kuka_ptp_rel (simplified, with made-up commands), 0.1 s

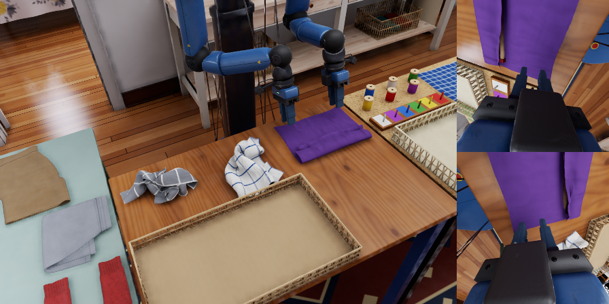R joints -41 -8 116 -11 -94 -51, 363 -20 59, 31 0 -95, 95 0 31, 29. L joints -9 -19 125 -2 -89 -82, 364 180 60, 31 0 -95, -95 0 -31, 26. Torso joints 705. Base. Camera 1200 -554 872, -67 24 -70, 40 91 -7

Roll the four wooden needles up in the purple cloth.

R: PTP_REL {A1 0.94, A2 0.93, A3 -1.28, A4 2.12, A5 -2.21, A6 -0.60}
R: GRIP(26.4)
L: PTP_REL {A1 0.11, A2 1.28, A3 -1.32, A4 0.33, A5 -3.20, A6 -0.07}
